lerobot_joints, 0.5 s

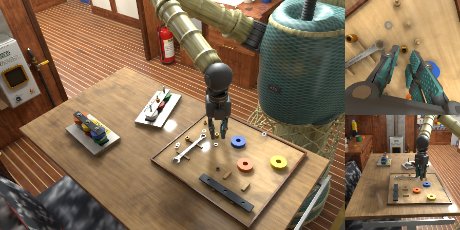R joints 129 24 64 118 -61 -69 29, 569 35 906, 0 -1 -100, -78 63 -1, 24. Torso joints 455. Camera 1129 587 1653, -43 -63 -64, -78 62 -9
{"j1.pos": 129.0, "j2.pos": 24.2, "j3.pos": 64.0, "j4.pos": 118.2, "j5.pos": -61.0, "j6.pos": -68.8, "j7.pos": 29.3, "grip.pos": 21, "t1.pos": 454.9}

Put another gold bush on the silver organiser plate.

{"j1.pos": 128.1, "j2.pos": 23.6, "j3.pos": 62.5, "j4.pos": 118.8, "j5.pos": -62.5, "j6.pos": -66.8, "j7.pos": 29.9, "grip.pos": 21, "t1.pos": 455.0}
